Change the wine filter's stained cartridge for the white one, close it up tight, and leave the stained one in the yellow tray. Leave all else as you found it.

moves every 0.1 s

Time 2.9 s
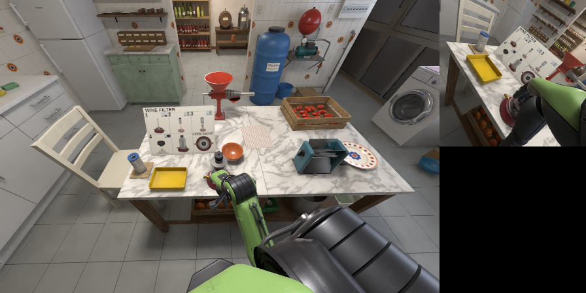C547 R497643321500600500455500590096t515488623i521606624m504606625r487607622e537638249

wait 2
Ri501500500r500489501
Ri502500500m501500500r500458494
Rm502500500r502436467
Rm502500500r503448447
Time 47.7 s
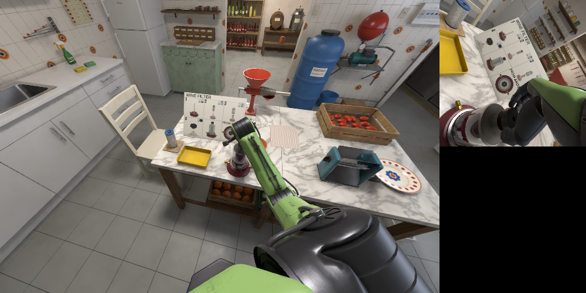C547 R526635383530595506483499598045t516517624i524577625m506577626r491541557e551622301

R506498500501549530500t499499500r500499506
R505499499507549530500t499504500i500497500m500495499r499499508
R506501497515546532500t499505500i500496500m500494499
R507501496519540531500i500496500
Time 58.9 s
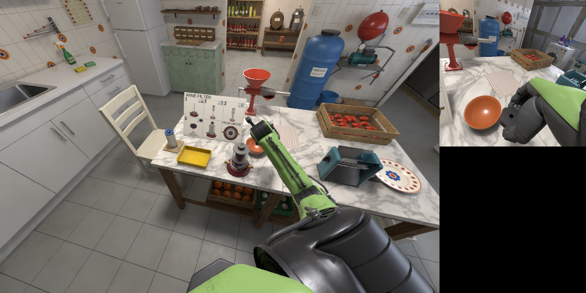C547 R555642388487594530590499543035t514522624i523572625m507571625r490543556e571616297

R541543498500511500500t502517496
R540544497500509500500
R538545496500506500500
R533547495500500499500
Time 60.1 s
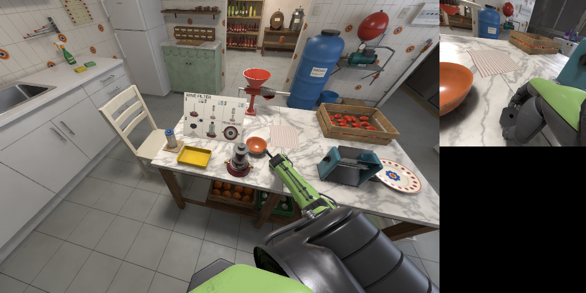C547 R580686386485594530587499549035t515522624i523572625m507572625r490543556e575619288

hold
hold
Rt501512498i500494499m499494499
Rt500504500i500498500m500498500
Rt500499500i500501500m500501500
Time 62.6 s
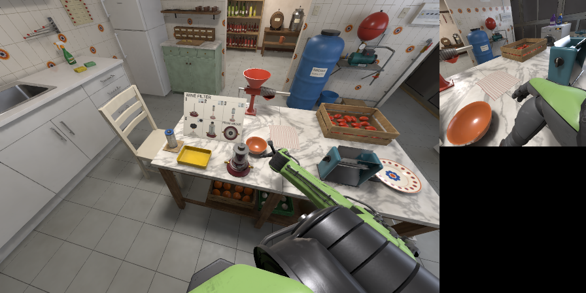C547 R566655380470575560592507538096t515489623i524604625m507605626r490540566e592610279

R473477490508484504500
R473477490506484502500
R472478490505483501500
R472478489505483500500
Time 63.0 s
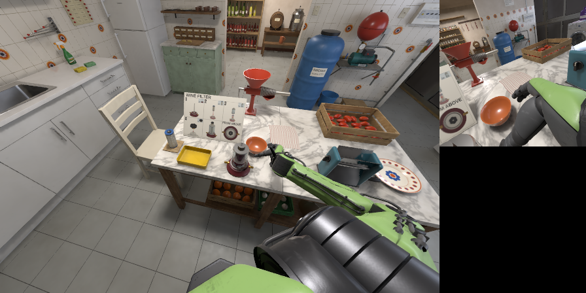C547 R554645376454568557580505560096t515489623i524604625m507605626r490540566e601601277

R471479490504483500500
R471481491504483500500
R474487494504485500500
R479493497503489501500
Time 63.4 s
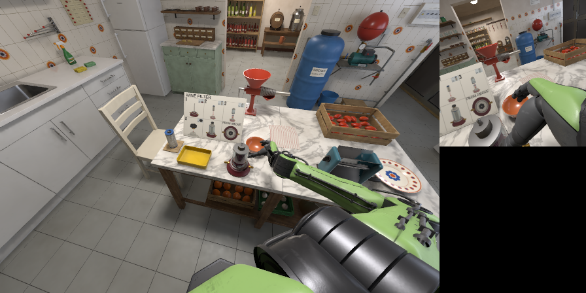C547 R542638373442565549565501576096t515489623i524604625m507605626r490540566e605595278

R488497499502494501500
hold
hold
hold
R494508505500503500500t500506501i500495501m500497500
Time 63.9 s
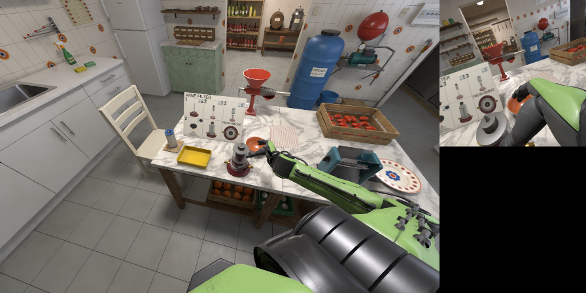C547 R540637372440564548562500578096t515489623i524604625m507605626r490540566e604595278

R487515510500505500500m500496500
R480520515500503501500
R478521518i500499500m499500500
R480520516500499500500t500506501i500497500m500498500r500500499
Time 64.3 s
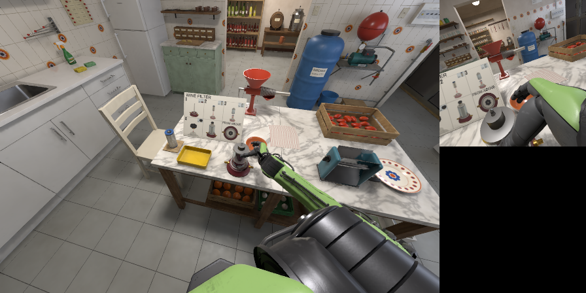C547 R533645378442564550565500576090t515495625i524599626m507601626r490540566e588616275

R484517513500498500500t500499500i499500500r501500500
R489513510t500503501i500499500m500498500
R492509508500499500500t500497500i500502500
R495505504
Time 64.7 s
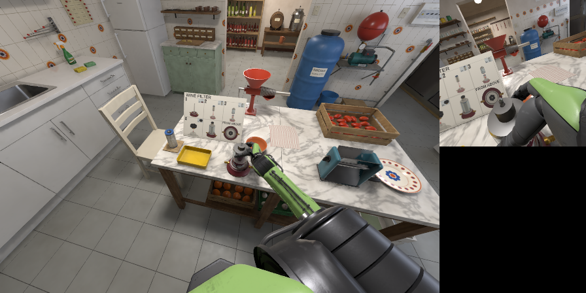C547 R528651383441564549564500577087t515497625i524598626m506600626r491540566e578623276

Rt500498499r499500500
hold
Rt500501500i500497500m500497500
Rt500509500i500489500m500489500
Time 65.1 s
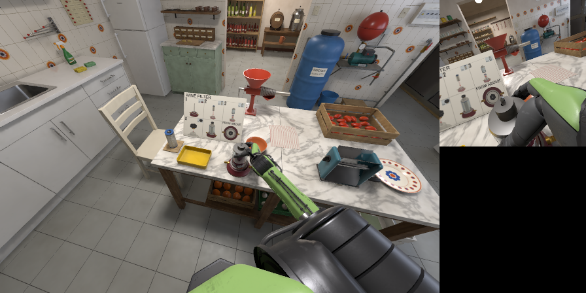C547 R527651383441564549564500577088t515495625i524598626m506599626r490540566e577624276

Rt500511500m500489500
Rt500502500i500502500m500501500
Rt500509502i499500501m500499500r500500498
Rt500518502i499495502m500495500r500500497
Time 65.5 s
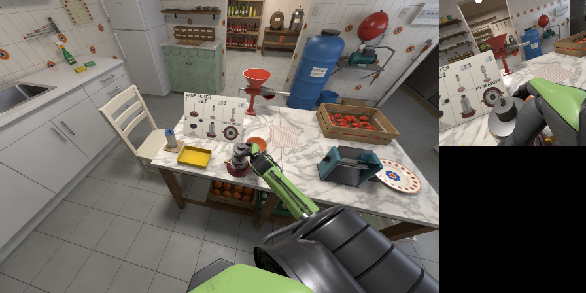C547 R527651383441564549564500577081t515499625i524595626m506595626r490540566e577624276

R500499500t501521501i499491501m500491499
R500494500500501500500i500490501m500490499r500500497
R500487500r500500497
R499478500501502500500
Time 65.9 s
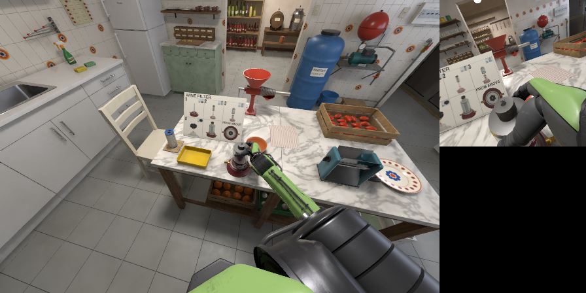C548 R527649383441564549564500576078t515502625i524594626m506595625r490540562e578623276

R499471499500504500500r500501497
R499461499500506500500r500501497
R499452499500508500500
R498447499500510500500t502519500r500501497
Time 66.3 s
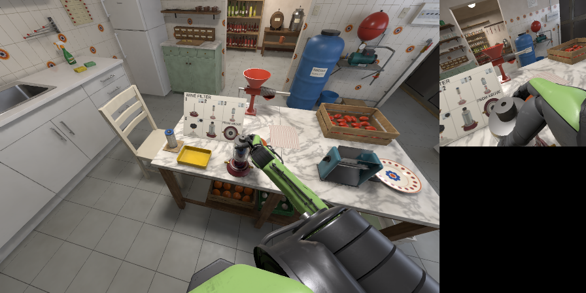C547 R527634383446564554571500571078t514501625i524594626m506594625r490541558e580620281

R498446498500510500500
R498446499500510500500
R498449499500509500500
R498458499500506500500
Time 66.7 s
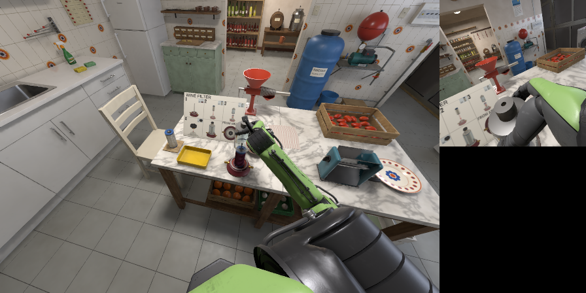C547 R527612383454564562580500560078t514501625i524594626m506594625r490542556e575618292

R499470500500504500500
R500484500
hold
hold
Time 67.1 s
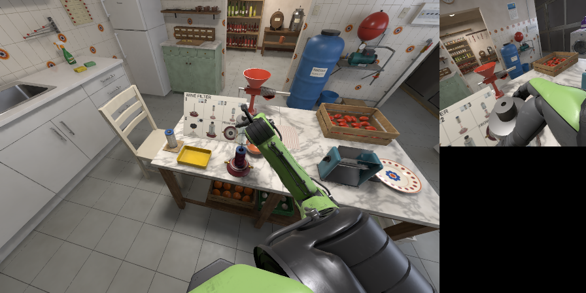C547 R527604383457564563583500556078t514501625i524594626m506594625r490542556e571617297

hold
R494494507501499501500
R487490517501497501500
R478494530501495502500
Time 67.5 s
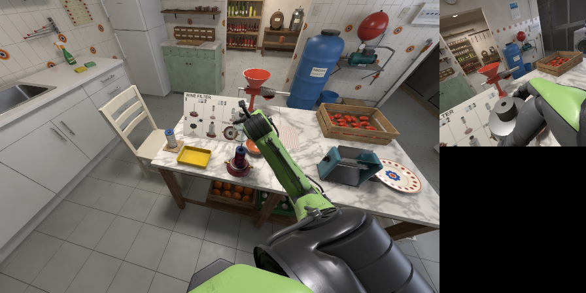C547 R523602388454563563581501559078t514501625i524594626m506594625r490542556e567617299

R472504539501492502500
R470517542500491501500t503519500r500501500
R472528539500490500500
R474536535501491500500
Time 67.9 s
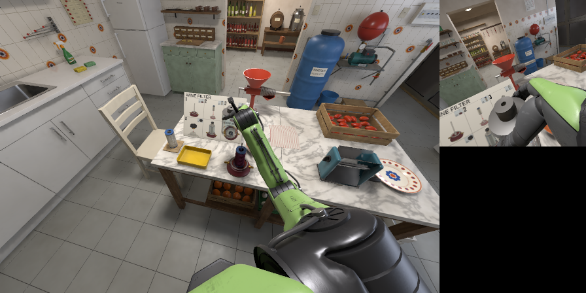C547 R511611405445563556572502569078t515501625i524594626m506594625r490543556e552619305

R475540533501491500500
R475543531501492500500
R476544529500493500500
R477546527500494500500
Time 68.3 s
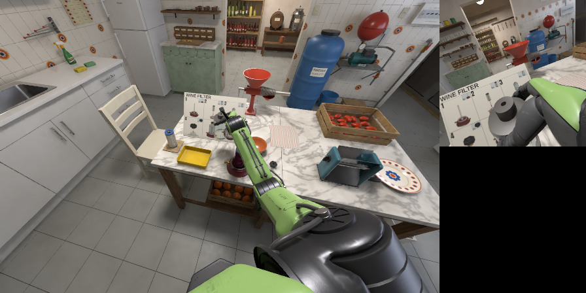C547 R500629418440563549564502577078t515501625i524594626m506594625r490543556e540619307

R479547524501495500500
R483549519501496500500
R488547514500497500500
R494542507500498500500
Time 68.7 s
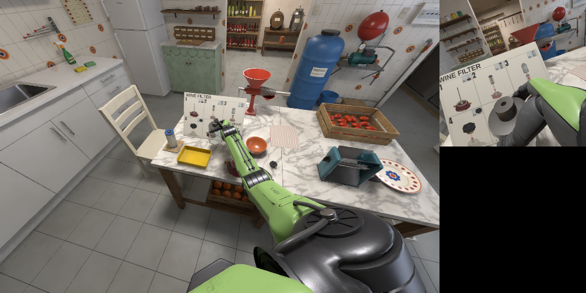C547 R492650425436563545559502581078t515501625i524594626m506594625r490543556e530615312

R499535502501499500500
R502526500
R502516500500500500500
R501510500
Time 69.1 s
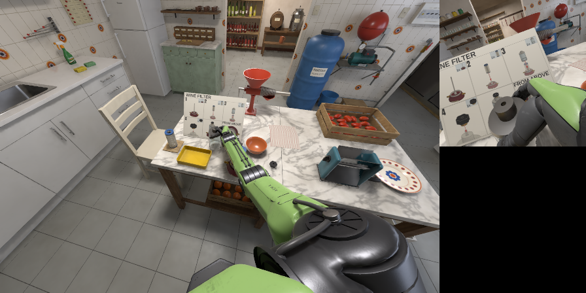C547 R492660425436562545558502582078t515501625i524594626m506594625r490543556e527612314

R500508499
hold
R501501499
hold
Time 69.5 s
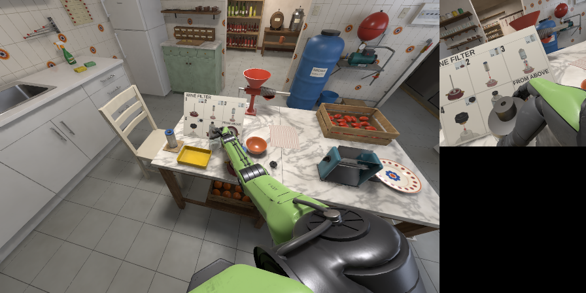C547 R492661426436562545558501582078t516501625i524594626m507594625r490543556e526611315

R501501500500500500500
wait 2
Rt500514500i499494500m499493500
Rt500505500i500498500m500498500
Rt500499500i500501500m500501500
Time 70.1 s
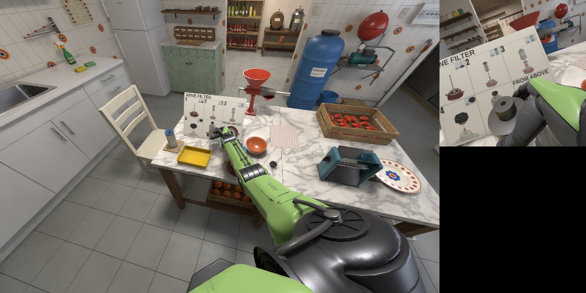C547 R492661426436562545558501582079t516500625i524594626m507595625r490543556e526611316

Rt500498500i500502500m500502500
Ri500502501m500502500
hold
Ri500499500
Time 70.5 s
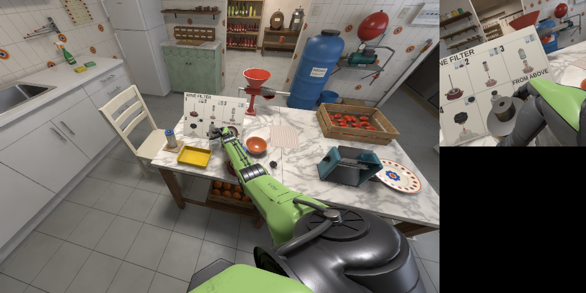C547 R492662426436562545558501582084t516498625i524597627m507597625r490543556e526611316

Rt500500501
R500499499t500497501i500501500m500505500
R506493495500501500500t500493499i500507499m500508500r500498504
R513487491500502500500i500507499r500497506
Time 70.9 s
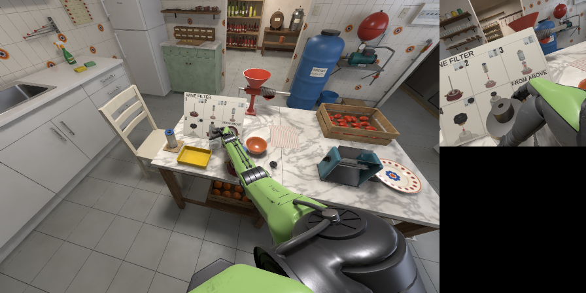C547 R494660424436562545559501581093t516493625i524600626m507602625r490542558e528613314

R520481486500503500500t499495499i500505499r500498507
R522476483500503499500t499503500i500497500m500495500r500499507
R520474483497503496500t499511500i500489500m500488500
R517473484495502493500m500488500
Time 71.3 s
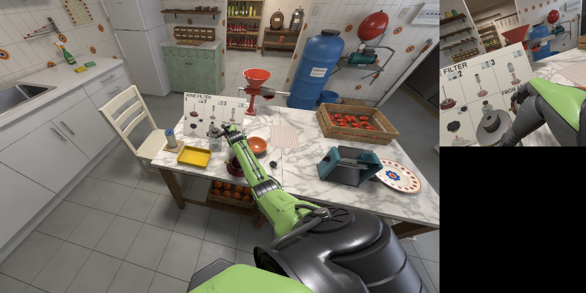C547 R503650418441566546562501578084t515496624i524594627m507596625r490540566e538621306

R520470481496502492500m500495500
R525468476498502492500t500503499i500500499m500497500
R530469469504502495500t500495499m500497500
R534474463508501499500t500505501i499494501m500493500r500500498
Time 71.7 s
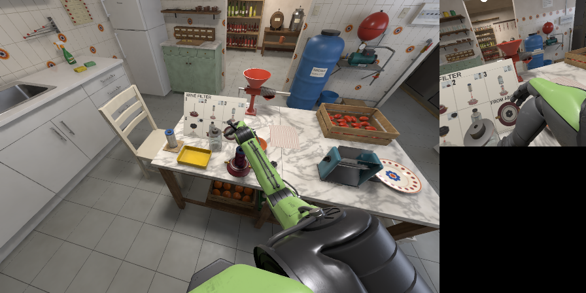C547 R515637406448570549565494576076t515500625i524592625m507591625r490540566e551623299

R534482458509501503500t500501500i500499500m499500500r501500500
R532489456508501507500m500502500
R530498455505500509500t500498499r500500501
R530505456501498508500
